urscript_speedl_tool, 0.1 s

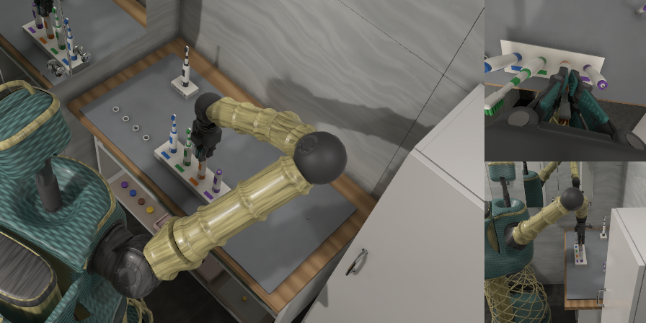R 71 1511 1045, 0 100 1, 62 0 -78, 4. Base. Camera 1688, 10 82 56, 99 -13 0

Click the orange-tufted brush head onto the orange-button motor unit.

speedl(in_tool([0.000, 0.000, 0.000, 0.00, 0.00, 0.00]), a=5)
rq_move(255)
set_base([0.000, 0.000, 0.00])
